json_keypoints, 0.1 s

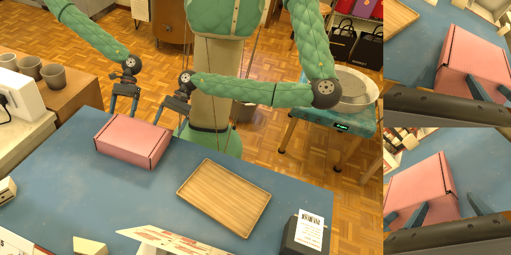R 519 -380 66, 75 -7 -66, -27 -94 -20, 93. L 575 -178 67, 69 -31 -66, -25 -95 19, 95. Camera 1379 -34 888, -71 -4 -71, -11 99 5
{"right": {"points": [429.0, -371.5, 145.5, 534.1, -327.1, 77.9, 503.6, -433.3, 54.9]}, "left": {"points": [492.9, -140.8, 145.8, 561.1, -232.4, 77.6, 589.4, -123.1, 55.9]}}

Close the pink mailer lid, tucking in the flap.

{"right": {"points": [434.4, -364.8, 171.7, 535.1, -327.4, 97.0, 505.3, -426.0, 80.3]}, "left": {"points": [494.0, -143.5, 141.5, 563.2, -232.6, 71.1, 591.2, -122.7, 53.1]}}
